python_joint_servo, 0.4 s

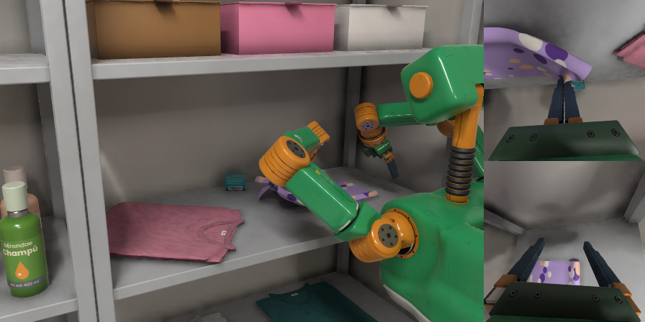R joints 143 4 -119 79 105 -107 -27, 409 -158 89, 33 -64 -69, -90 0 -44, 80. L joints -34 139 58 110 88 -63 67, 476 154 64, 73 -1 -69, 0 100 -1, 2. Torso joints 671. Camera -501 742 453, 86 -43 -28, -45 -89 -1
right.servo_j([2.491, 0.067, -2.078, 1.378, 1.834, -1.876, -0.471])
right.gripper.move(0.080)
left.servo_j([-0.595, 2.419, 1.012, 1.920, 1.532, -1.100, 1.178])
left.gripper.move(0.002)
torso.move(0.671)

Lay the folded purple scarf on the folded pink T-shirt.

left.servo_j([-0.517, 2.287, 1.010, 1.822, 1.629, -1.153, 0.917])
left.gripper.move(0.005)
